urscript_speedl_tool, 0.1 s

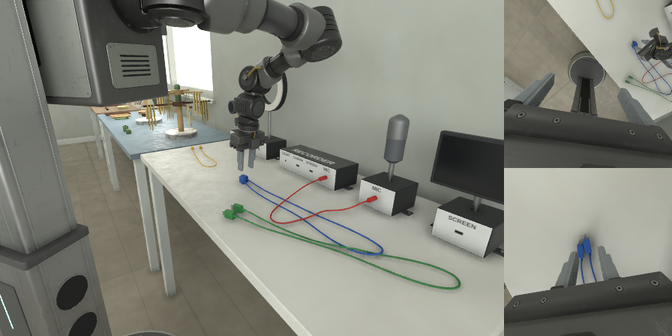R -25 331 936, -8 99 11, 78 0 62, 34. L -314 -91 951, 0 100 0, 93 0 -38, 110. Base. Camera 392, 0 34 94, 100 1 0

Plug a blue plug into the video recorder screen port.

speedl(in_tool([0.000, 0.000, 0.000, 0.00, 0.00, 0.00]), a=5) # right
rq_move(177) # right
speedl(in_tool([0.000, 0.000, 0.000, 0.00, 0.00, 0.00]), a=5) # left
rq_move(0) # left
set_base([0.000, 0.000, 0.00])
